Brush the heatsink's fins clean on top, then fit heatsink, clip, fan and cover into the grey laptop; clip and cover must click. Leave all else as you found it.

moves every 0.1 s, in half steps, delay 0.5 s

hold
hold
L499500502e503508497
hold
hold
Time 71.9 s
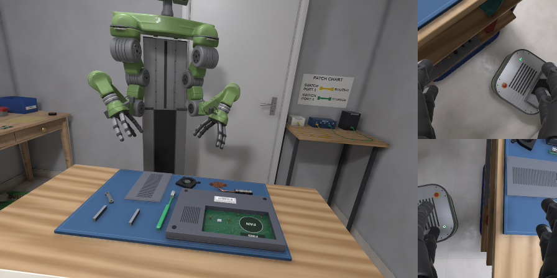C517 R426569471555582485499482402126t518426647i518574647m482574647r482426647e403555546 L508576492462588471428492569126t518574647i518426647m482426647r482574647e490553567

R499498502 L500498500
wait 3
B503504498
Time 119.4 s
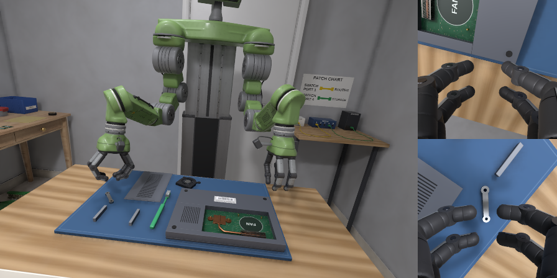C517 R431587404494597478420482442021t518481631i518518631m482518630r482482631e454548490 L562577400501599485489515598033t518524647i518476646m482476646r482524647e558546479

R499538502
R501522503
R501510503
hold
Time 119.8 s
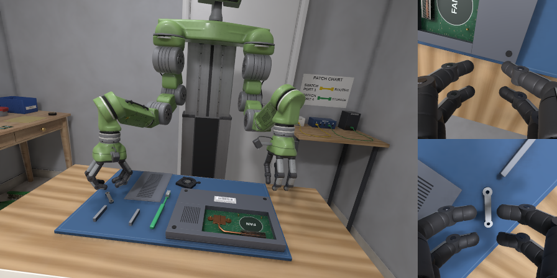C517 R430597402499600497420498440021t518481631i518518631m482518630r482482631e450545478 L562577400501599486489515598033t518524647i518476646m482476646r482524647e558546479

hold
hold
hold
Rt500503500i500497500m500498500r500503500
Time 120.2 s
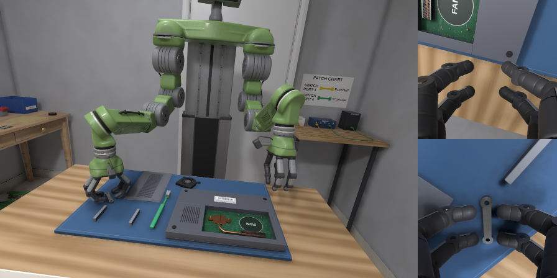C517 R430603402500600500420500440021t518481631i518518631m482518630r482482631e450547476 L562577400501599485489515598033t518524647i518476646m482476646r482524647e558546480

Rt500506500i500495500m500495500r500505500
Ri500495500r500505500
Rt500504500i500495500m500495500r500505500
Rt500503500i500495500m500495500r500505500
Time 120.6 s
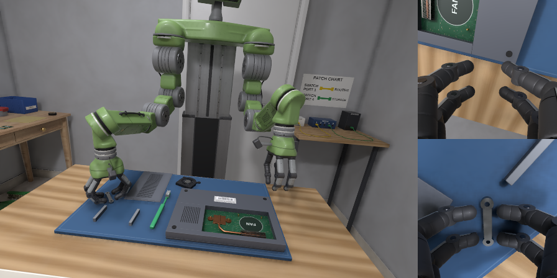C517 R430603402500600500420500440021t518481631i518518631m482518630r482482631e450547477 L562577400501599486489514598033t518524647i518476646m482476646r482524647e558546479

Rt500503500i500495500m500495500r500505500
Rt500501500i500498500m500495500r500505500
Rt500503497i500493496m500493496r500508495
R501500503t500509494i500485490m500485490r500516489
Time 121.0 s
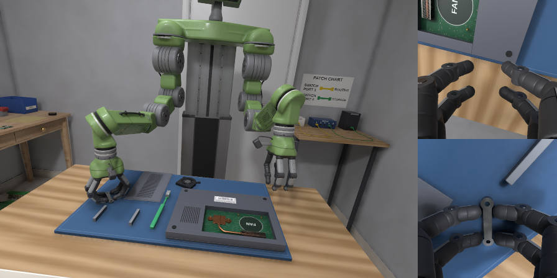C517 R430603402500600500420500440009t518488631i518512631m482513630r482488631e450547477 L562577400501599486489515598033t518524647i518476646m482476646r482524647e558546480

Rt500511492i500482487m500481486r500519486
Rt500509494i500485490m500484489r500516489
hold
Rr500517488
